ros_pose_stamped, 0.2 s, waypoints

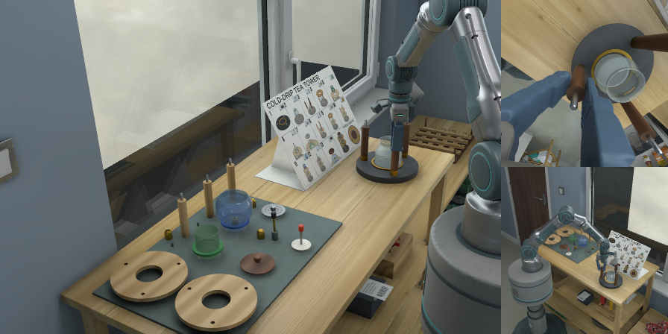R 438 -410 121, 0 0 -100, 45 -89 0, 23. Base. Camera -190 1222 946, 52 -72 -46, -82 -57 -4
pose: {position: {x: 0.4376, y: -0.4098, z: 0.1211}, orientation: {x: -0.973, y: -0.229, z: 0.000, w: 0.000}}
gripper: {position: 0.0226}
base: {forward: 0.0000, left: 0.0000, turn_left: 0.000}

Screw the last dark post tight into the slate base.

pose: {position: {x: 0.4327, y: -0.4105, z: 0.1207}, orientation: {x: -0.999, y: 0.035, z: -0.002, w: -0.003}}
gripper: {position: 0.0000}
base: {forward: 0.0001, left: 0.0000, turn_left: 0.000}
